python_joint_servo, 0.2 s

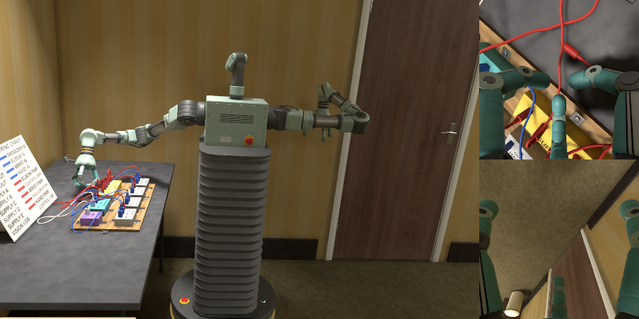R joints 97 101 -68 129 -133 148 151, 232 -474 308, 0 0 -100, 100 0 0, 142, tips 0 -82 147, 71 41 147, -71 41 147. L joints 54 36 107 92 -58 -91 137, -25 681 65, -51 0 -86, 42 87 -26, 24, tips 0 20 132, 17 -10 133, -17 -10 132. Torso joints 348. Base. Camera -1734 146 719, 96 -10 -27, -8 -99 7
right.servo_j([1.687, 1.755, -1.185, 2.243, -2.317, 2.591, 2.631])
right.gripper.move(0.142)
right.move_thumb(0.000, -0.082, 0.147)
right.move_index(0.071, 0.041, 0.147)
right.move_middle(-0.071, 0.041, 0.147)
left.servo_j([0.941, 0.633, 1.873, 1.613, -1.016, -1.586, 2.395])
left.gripper.move(0.024)
left.move_thumb(0.000, 0.020, 0.132)
left.move_index(0.017, -0.010, 0.133)
left.move_middle(-0.017, -0.010, 0.132)
torso.move(0.348)
base.move(0.000, 0.000, 0.000)

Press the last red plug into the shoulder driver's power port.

left.servo_j([0.917, 0.651, 1.899, 1.562, -1.017, -1.570, 2.415])
left.gripper.move(0.025)
left.move_thumb(0.000, 0.020, 0.133)
left.move_index(0.017, -0.010, 0.132)
left.move_middle(-0.018, -0.010, 0.132)
